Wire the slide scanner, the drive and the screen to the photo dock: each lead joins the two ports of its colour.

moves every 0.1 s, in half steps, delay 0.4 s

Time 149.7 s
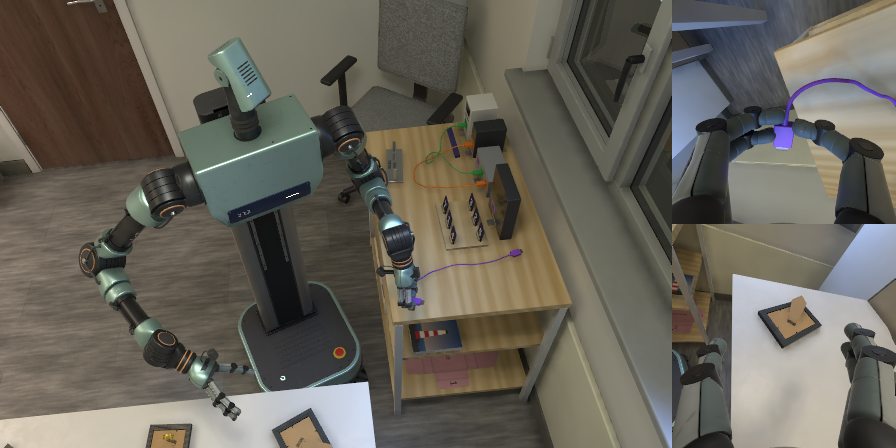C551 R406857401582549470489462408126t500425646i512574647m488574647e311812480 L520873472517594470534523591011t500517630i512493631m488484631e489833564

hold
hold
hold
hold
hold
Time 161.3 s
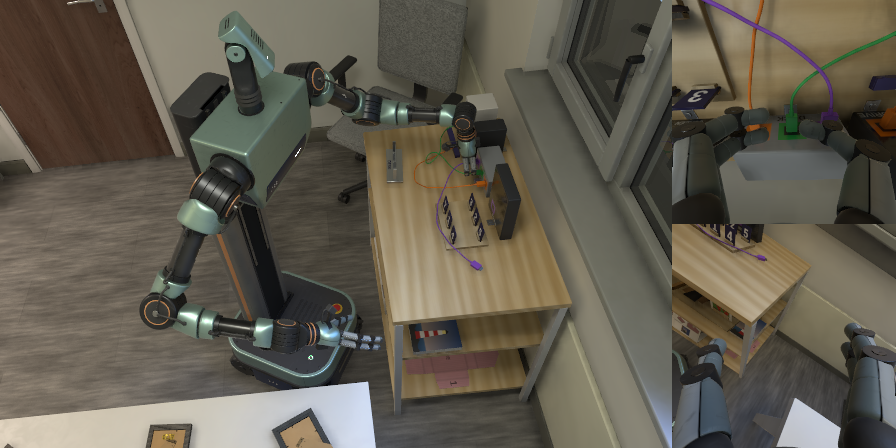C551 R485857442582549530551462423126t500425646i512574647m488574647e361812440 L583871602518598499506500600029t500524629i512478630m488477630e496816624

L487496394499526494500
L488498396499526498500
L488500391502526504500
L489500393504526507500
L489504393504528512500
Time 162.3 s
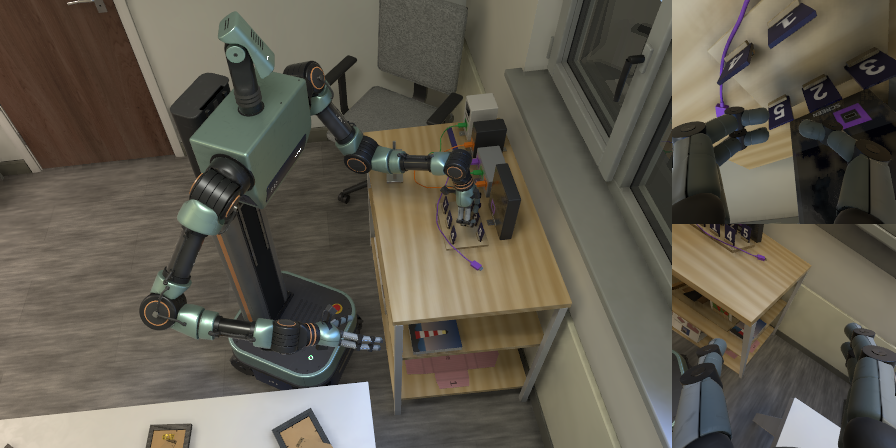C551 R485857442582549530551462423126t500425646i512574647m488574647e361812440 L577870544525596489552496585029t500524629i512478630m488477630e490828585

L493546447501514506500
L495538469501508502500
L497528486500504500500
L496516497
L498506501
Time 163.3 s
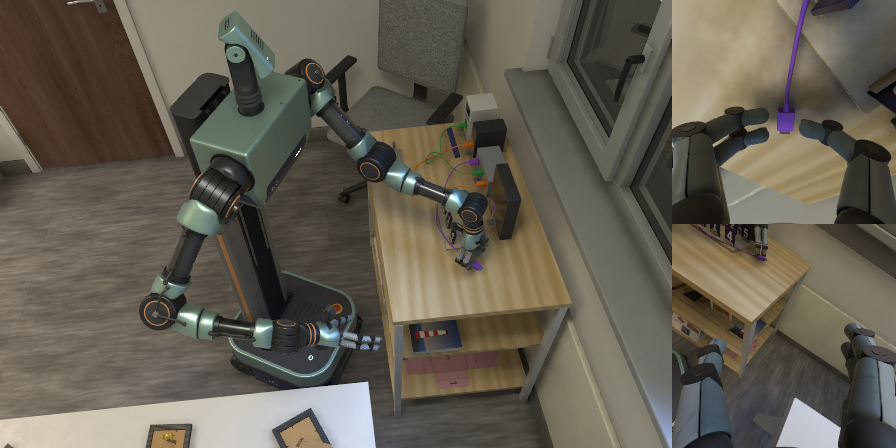C551 R485857442582549530551462423126t500425646i512574647m488574647e361812440 L575886516509599491571500570029t500524629i512478630m488477630e501813560

hold
L500498504
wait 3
L499504503
L499514503
L501522502
L500524500
L498518501499500498500
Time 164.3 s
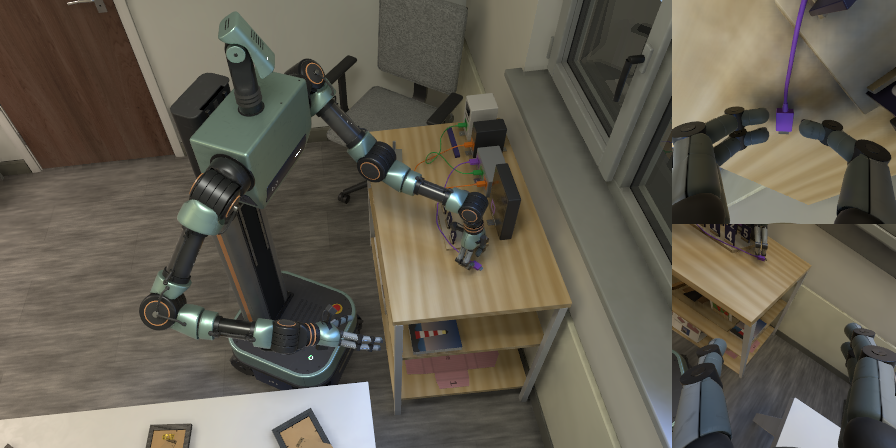C551 R485857442582549530551462423126t500425646i512574647m488574647e361812440 L575886517509599491571500571029t500524629i512478630m488477630e501813560

L499510503
hold
hold
hold
Lt500495500i500504500m500505500
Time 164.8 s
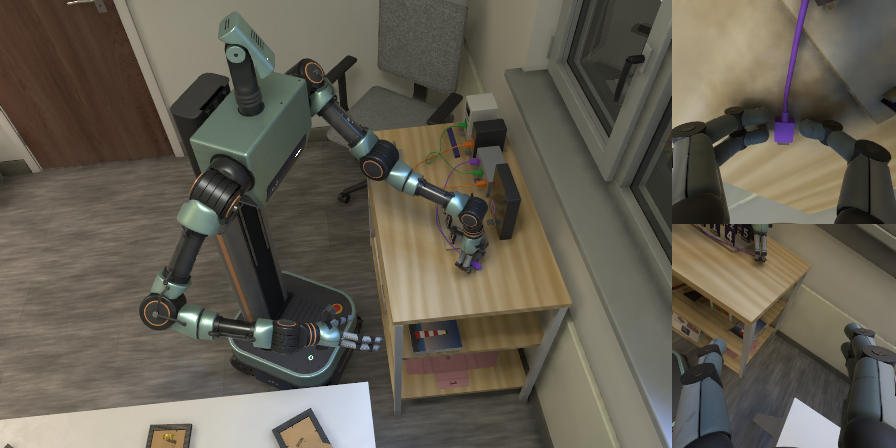C551 R485857441582549530551462423126t500425646i512574647m488574647e361812440 L575891516509599491571500571029t500524629i512478630m488477630e503811560

hold
Li500504500m500505500
Lt500497500i500504501m500505500
Li500504501m500505500
Lt500502500i500504501m500499500
L498500501i500505501m500499500
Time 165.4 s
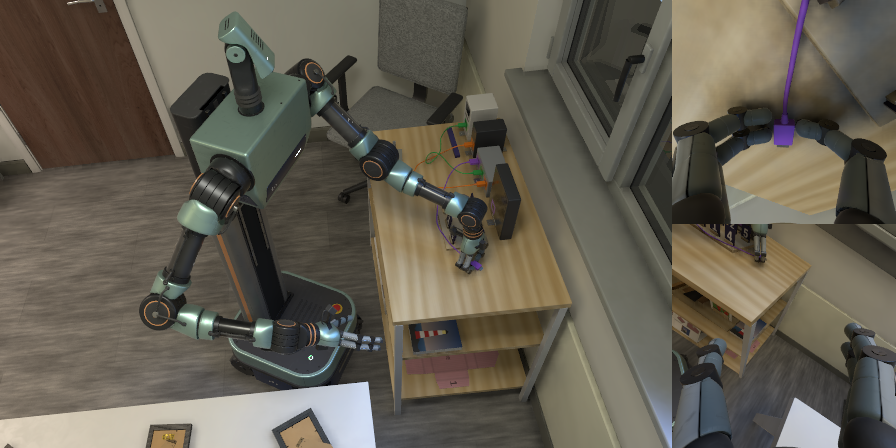C551 R485857441582549530551462423126t500425646i512574647m488574647e361812440 L575892517509599490571500571022t500520629i512481630m488481630e503811560

Li500505500
Li500505500
Li500505500
Li500504501
Li500504501
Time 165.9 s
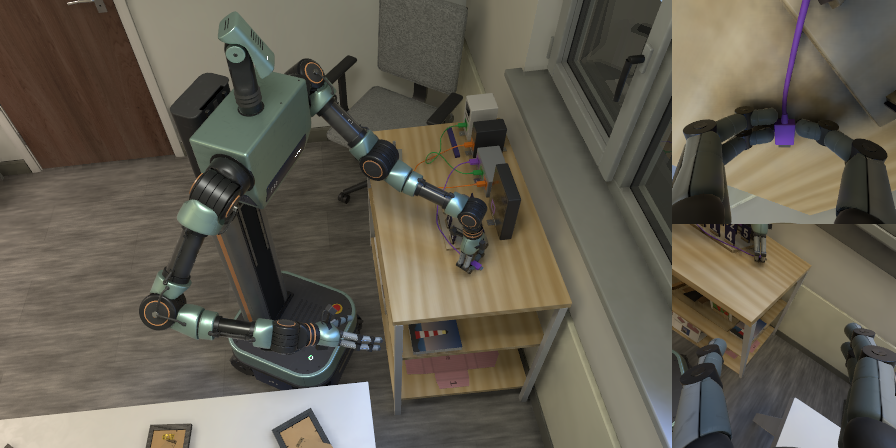C551 R485857441582549530551462423126t500425646i512574647m488574647e361812440 L575892516509599490571500571019t500520629i512487630m488483631e503811560

Li500504501
Lt500491496i500504497m500506497
Lt500483491i500509493m500512493
Lt500477486i500515489m500517490
Lt500480488m500516492
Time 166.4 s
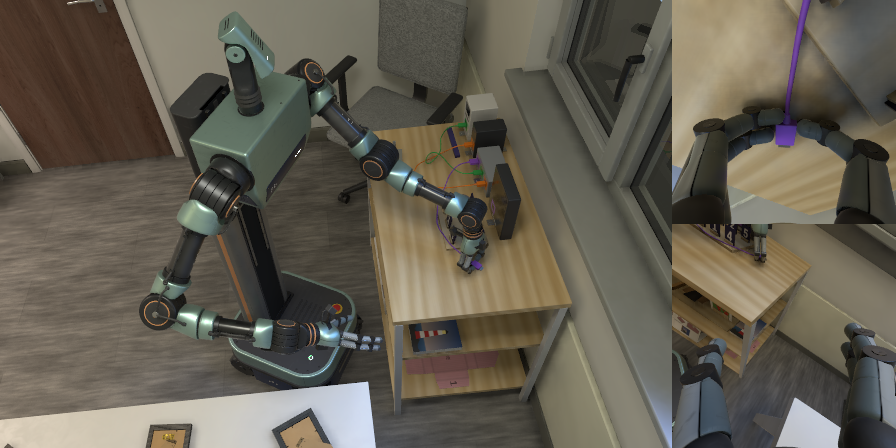C551 R485857441582549530551462423126t500425646i512574647m488574647e361812440 L575892516509599490571500571017t500521630i512493631m488483631e503811560

Lt500480488i500515491
Lt500480487
Li500516491m500517492
hold
hold
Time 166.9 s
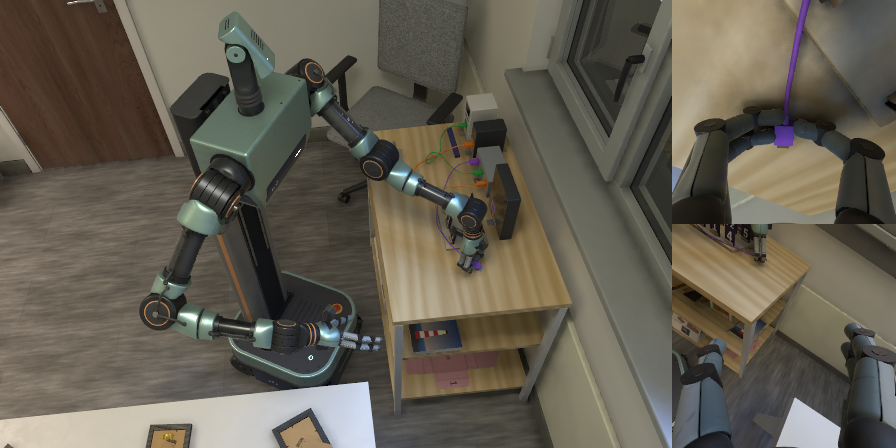C551 R485857441582549530551462423126t500425646i512574647m488574647e361812440 L575892516509599491571500571011t500517629i512493629m488485629e503811560

L499492503
L497482504t500479486i500517490m500518491
L493464508499496498500
L483452515499492498500
L474448525498488496500
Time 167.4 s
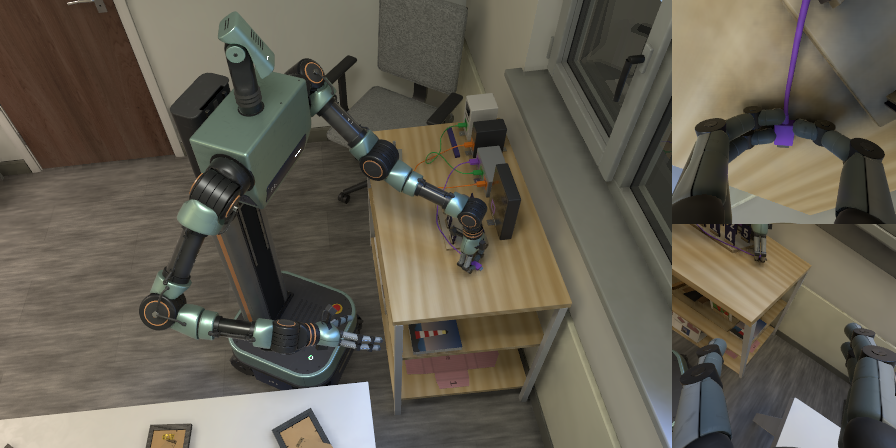C551 R485857442582549530551462423126t500425646i512574647m488574647e361812440 L575892516509599490571500571011t500517629i512493630m488485630e503811560

L469448532495484494500
L462450540493480490500
L456450550491474487500
L454454558489472488500
L456464563490470489500
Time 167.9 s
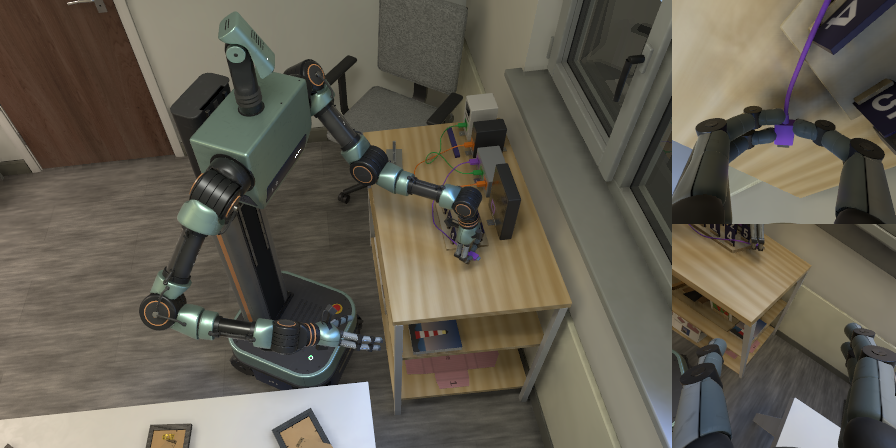C551 R485857442582549530551462423126t500425646i512574647m488574647e361812440 L572881520513599490566499575011t500517630i512493630m488485631e496819563

L467478571492468493500
L484488578493466499500
L502496582496464505500
L518502578500466509500
L530502575503468514500
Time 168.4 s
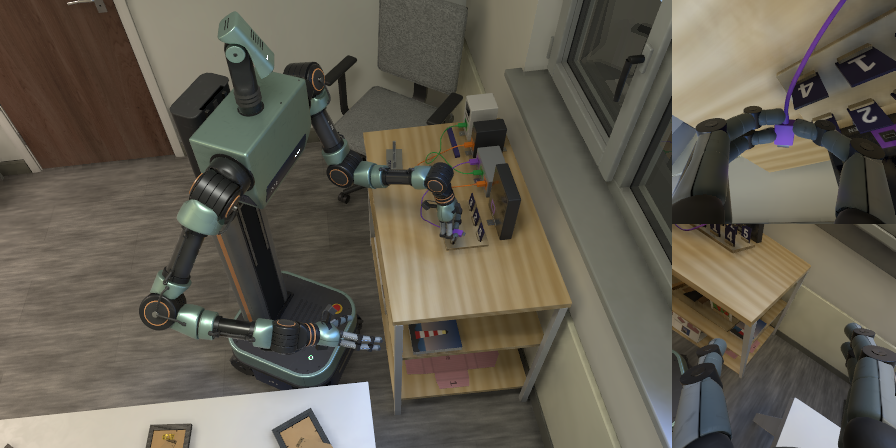C551 R485857442582549530551462423126t500425646i512574647m488574647e361812440 L560870534526596486545501589011t500517630i512493630m488485631e477833574

L539500566504470521500
L547500555505472522500
L554500544507474521500
L555504532505478518500
L548508522502482512500
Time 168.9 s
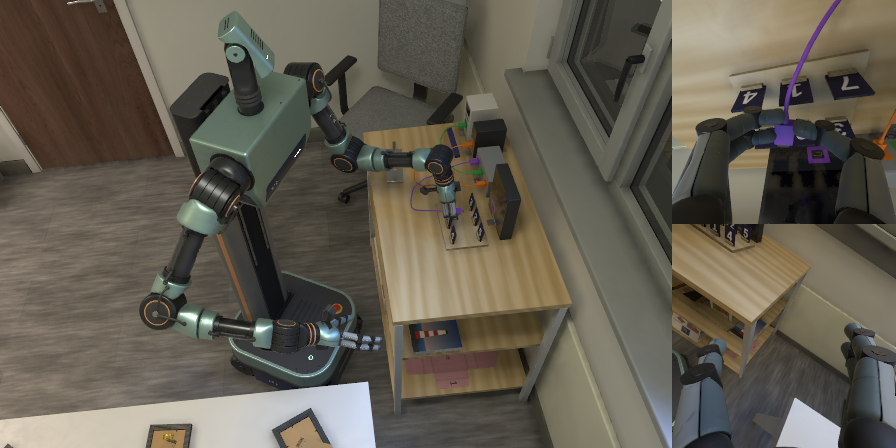C551 R485857442582549530551462423126t500425646i512574647m488574647e361812440 L564870555522597493514504599011t500517630i512493630m488485631e479834591

L537510515501488506500
L523510509
L511508503
hold
hold
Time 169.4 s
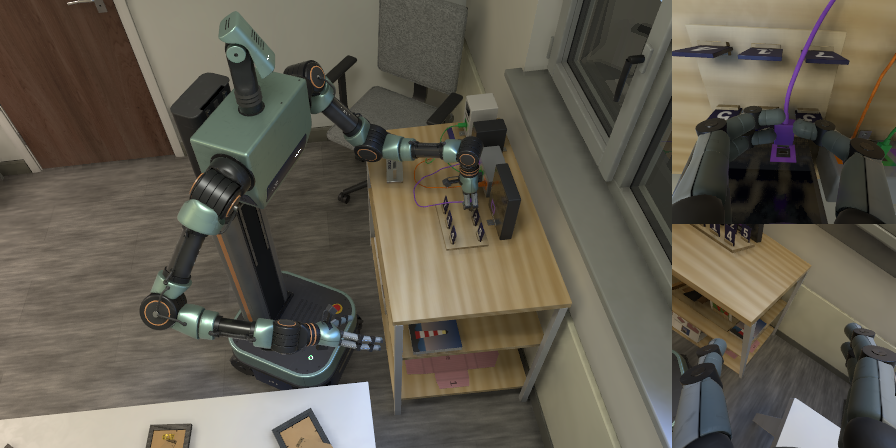C551 R485857442582549530551462423126t500425646i512574647m488574647e361812440 L577872565506600500493501600011t500517630i512493630m488485631e498824593

hold
hold
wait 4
L509500500
L523500501498498501500
L537502501
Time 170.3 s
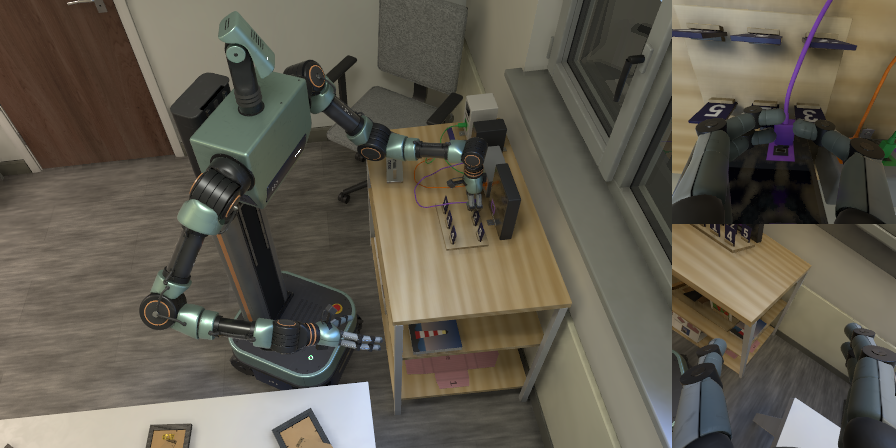C551 R485857442582549530551462423126t500425646i512574647m488574647e361812440 L579873565506600500492501600011t500517630i512493630m488485631e501822591

L545504504
L535510502
L522518502
L508524503
L501524502
L498518501
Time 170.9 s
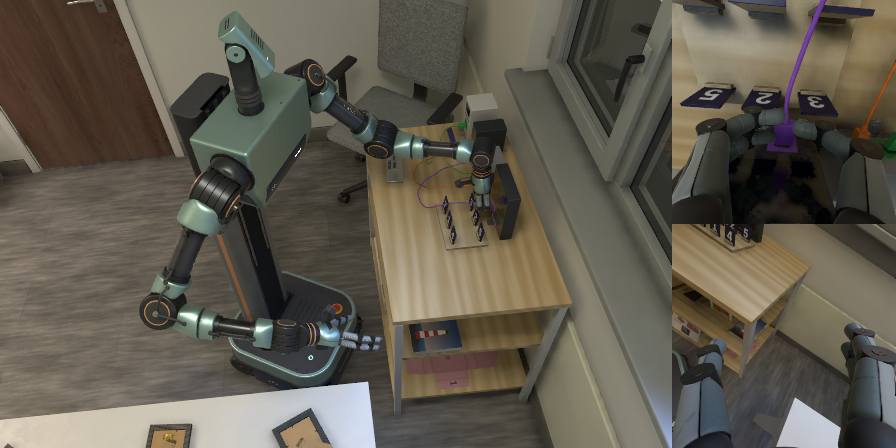C551 R485857442582549530551462423126t500425646i512574647m488574647e361812440 L587875565505600499491501600011t500517630i512493630m488485631e507816589

L498512501
hold
hold
hold
hold
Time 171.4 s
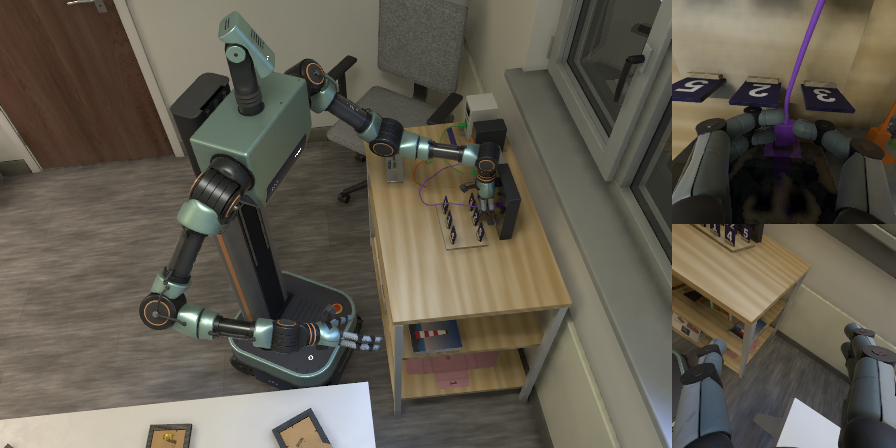C551 R485857442582549530551462423126t500425646i512574647m488574647e361812440 L590880566505600499491501600011t500517630i512493630m488485631e510813586

hold
L498498501498502501500
L500500500497502499500
L501500502499502494500
L503502501501500488500
L505502502500500487500
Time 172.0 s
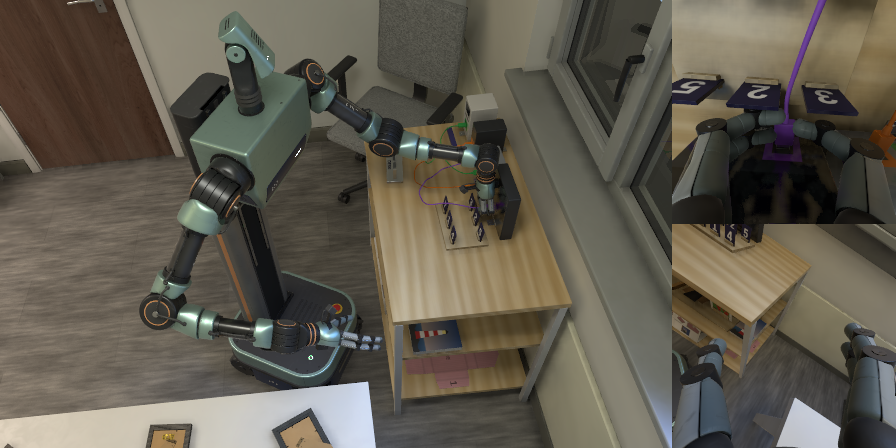C551 R485857442582549530551462423126t500425646i512574647m488574647e361812440 L590881566505600499491501600011t500517630i512493630m488485631e510813586

L508500503501500488500
L513500502501500493500
L519498501500500496500
L524496503
L527494504
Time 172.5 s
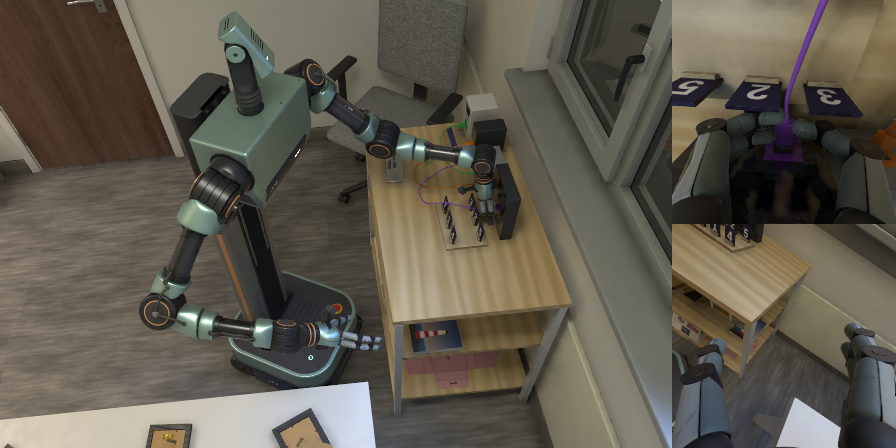C551 R485857442582549530551462423126t500425646i512574647m488574647e361812440 L590882566512599498492502600011t500517630i512493630m488485631e507816588

L526492502
L522494504
Lt500478485i500518489m500518490
hold
hold
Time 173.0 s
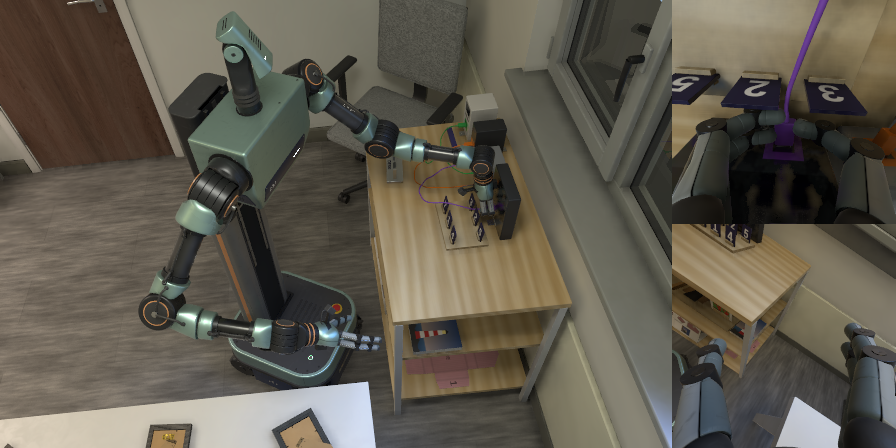C551 R484856441582549530551461423126t500425646i512574647m488574647e361812440 L591882566514599499492502600011t500517630i512493631m488486631e508816587

L510496502
L504496503
L498498501
L494498501
L492498502
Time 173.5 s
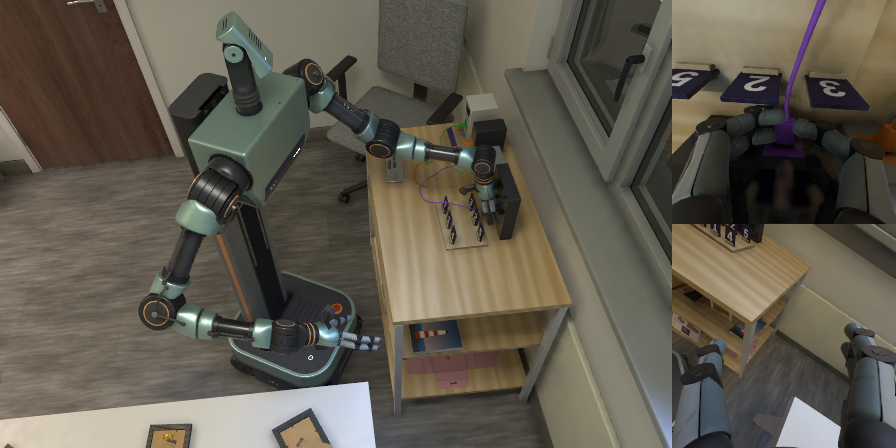C551 R485856441582549530551462423126t500425646i512574647m488574647e361812440 L592882566515599499492502600011t500517630i512493630m488486631e508815587

hold
hold
Li500517489
Lt500483490i500510493m500512493
L496498502t500496496i500496498m500501497
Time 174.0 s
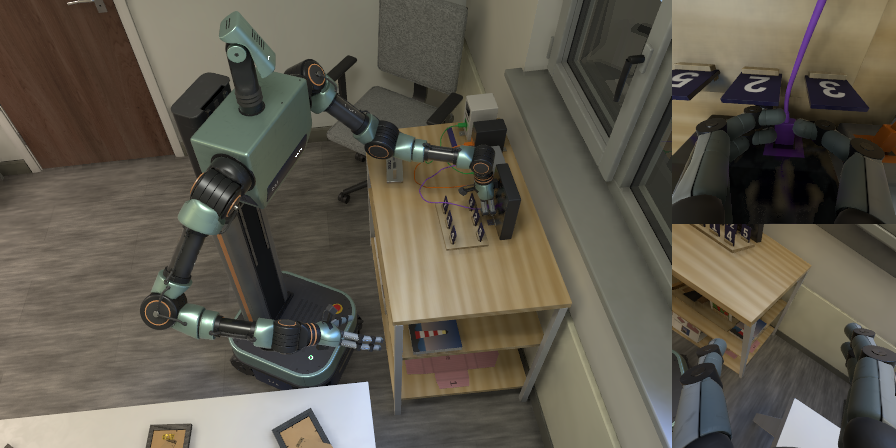C551 R485857442582549530551462423126t500425646i512574647m488574647e361812440 L592882566516599499492503600011t500517630i512493631m488486631e506817588

Lt500504499i500486500m500493499
Lt500506500i500484501m500493500
L496498500t500507500i500486501m500493500
Lt500504500i500494500m500497500
Lt500501500i500499500
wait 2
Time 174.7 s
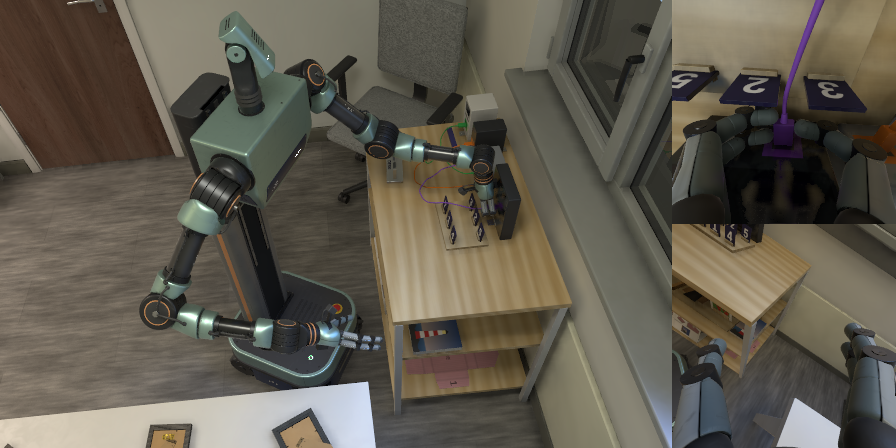C551 R485857442582549530551462423126t500425646i512574647m488574647e361812440 L592882566515599499492503600021t500520629i512483630m488481630e506817588

L500498500
hold
hold
hold
L499490503t500508500i500492500m500492500
L496480502t500513505i500483509m500484509
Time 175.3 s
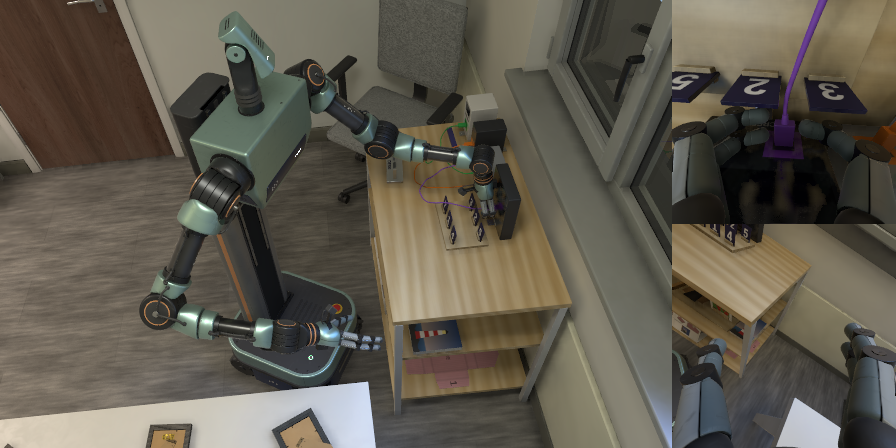C551 R485857442582549530551462423126t500425646i512574647m488574647e361812440 L592882566515599499492502600029t500523630i512478631m488478630e506817588

L492464502t500516512i500484513m500484513
L483452502499500498500t500514513i500489511
L466444500499500494500i500493507m500493507
L447442498497500490500
L429448499496502488500
L418454498495502487500
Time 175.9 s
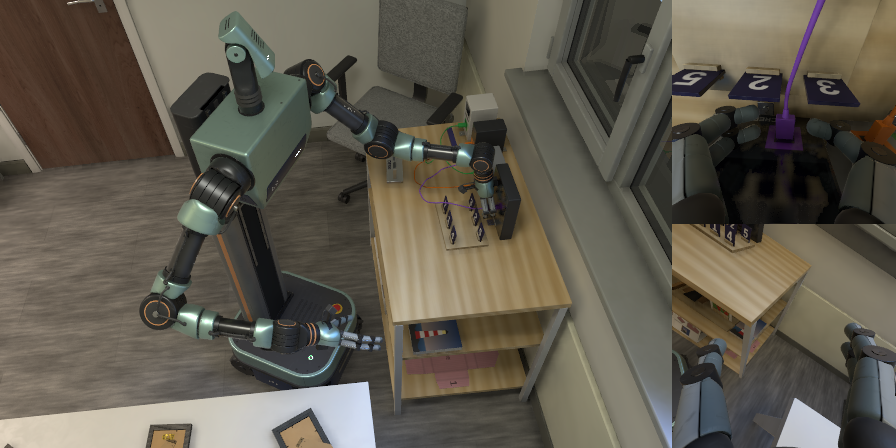C551 R485857442582549530551462423126t500425646i512574647m488574647e361812440 L591878566515599499492502600054t500535635i512464639m488464638e506817589

L419460497495500487500
L428466497496500488500
L447474498498500492500
L468484499497500495500t500501500
L484492499
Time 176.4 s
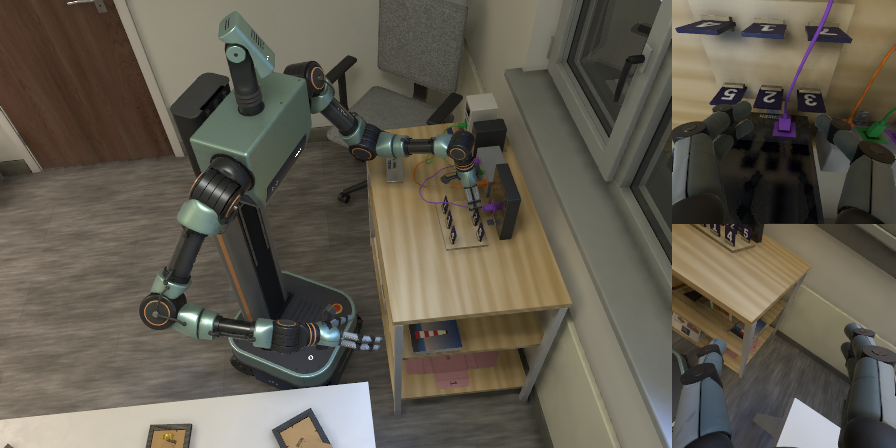C551 R485857442582549530552462423126t500425646i512574647m488574647e361812440 L577864565525597496494506600069t500544644i512457645m488457645e492828598

hold
hold
hold
hold
hold
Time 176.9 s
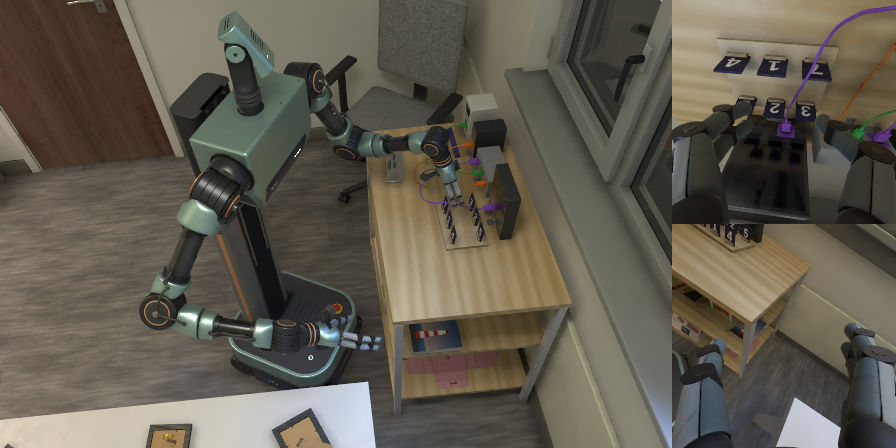C551 R485857442582549530551462423126t500425646i512574647m488574647e361812440 L565858564532595494494508599070t500544644i512457645m488457645e481832603

hold
hold
hold
hold
hold
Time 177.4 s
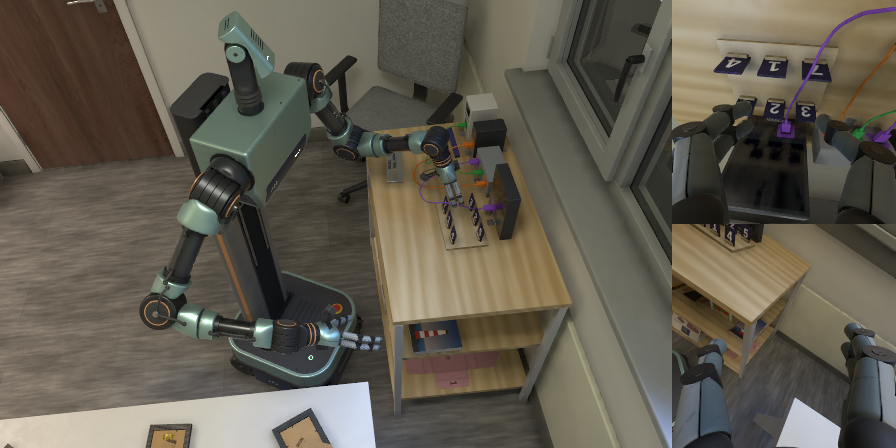C551 R485857442582549530551462423126t500425646i512574647m488574647e361812440 L565858564532595494494508599070t500544644i512457645m488457645e481832603

hold
hold
hold
hold
hold
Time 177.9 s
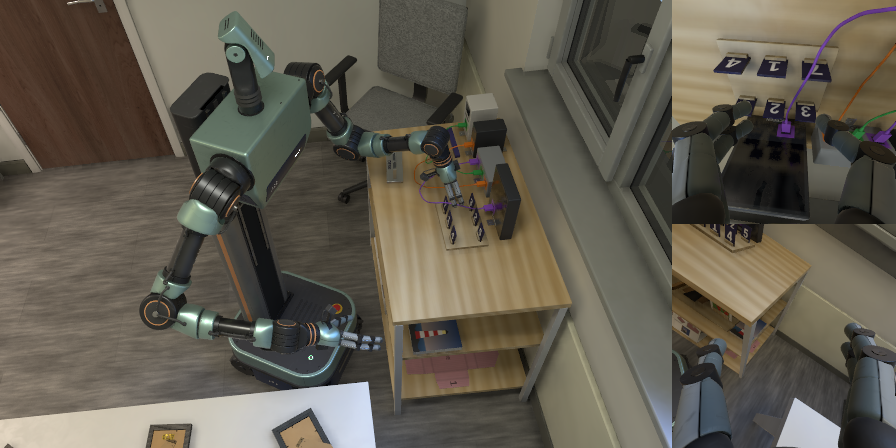C551 R485857442582549530551462423126t500425646i512574647m488574647e361812440 L565858564532595494494508599070t500544644i512457645m488457645e481832603

done
